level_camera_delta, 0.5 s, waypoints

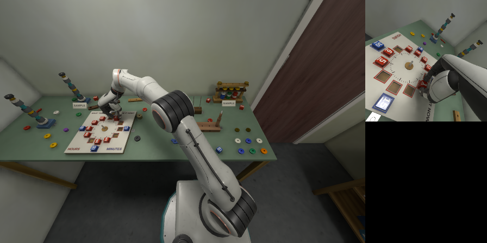R -432 584 532, 0 100 0, -100 0 2, 9, tips 21 46 176, 22 88 178, 10 64 88, -14 61 79, -31 60 72. Base. Head 0 50. Camera 1409, 0 77 64, 100 0 0

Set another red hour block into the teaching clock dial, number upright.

R500506500500500500491t500504499i500497499m500500500r499500500l501499501 B500500500 E501500
